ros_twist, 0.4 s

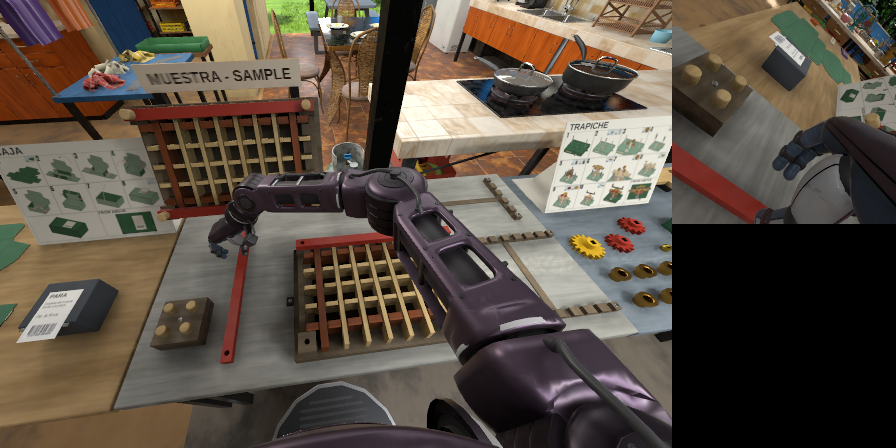R 474 199 121, 0 -1 -100, 8 100 -1, 34, tips 13 16 105, 20 62 105, 5 63 106, -8 33 55, -18 32 50. Base. Camera 128 -10 604, 64 -8 -76, -12 -99 0

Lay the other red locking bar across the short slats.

twist: {linear: {x: -0.005, y: 0.044, z: -0.127}, angular: {x: -0.01, y: 0.02, z: 0.14}}
gripper: {position: 0.034}
thumb: {thumb_x: 0.000, thumb_y: 0.000, thumb_z: 0.000}
index: {index_x: 0.000, index_y: 0.000, index_z: 0.000}
middle: {middle_x: 0.000, middle_y: 0.000, middle_z: 0.000}
ring: {ring_x: 0.000, ring_y: 0.000, ring_z: 0.000}
little: {little_x: 0.000, little_y: 0.000, little_z: 0.000}
cmd_vel: {linear: {x: 0.000, y: 0.000}, angular: {z: 0.000}}
